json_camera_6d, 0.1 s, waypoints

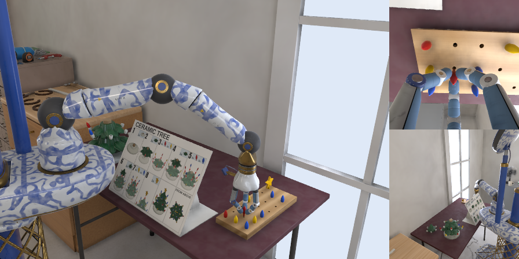R 172 275 1256, -1 93 37, 95 -11 29, 9, tips 0 -13 146, 10 6 147, -11 6 146. Base. Camera 1514, 1 -93 -37
{"arm": {"position": [0.172, 0.275, 1.256], "rotation": [-0.312, -0.353, 0.882, 0.950, -0.107, 0.293], "gripper": 0.009, "thumb": [0.000, -0.013, 0.146], "index": [0.010, 0.006, 0.147], "middle": [-0.011, 0.006, 0.146]}, "base": [0.000, 0.000, 0.000]}

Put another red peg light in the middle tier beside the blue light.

{"arm": {"position": [0.172, 0.260, 1.250], "rotation": [-0.311, -0.358, 0.880, 0.950, -0.108, 0.292], "gripper": 0.000, "thumb": [0.000, -0.007, 0.144], "index": [0.002, 0.001, 0.142], "middle": [-0.004, 0.003, 0.142]}, "base": [0.000, 0.000, 0.000]}
